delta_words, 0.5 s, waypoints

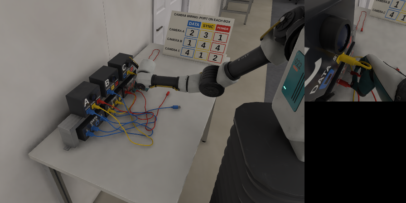R -88 703 985, -48 87 -5, 38 27 88, 1, tips 17 34 106, 19 56 109, 7 44 66, -10 41 59, -21 41 53. Base. Camera 722, 0 62 79, 100 -1 0

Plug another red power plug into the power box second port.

R left 12 away 5 tipaway 0 close 1t501504498i501494497m500500500r500500500l500501500 B500500500
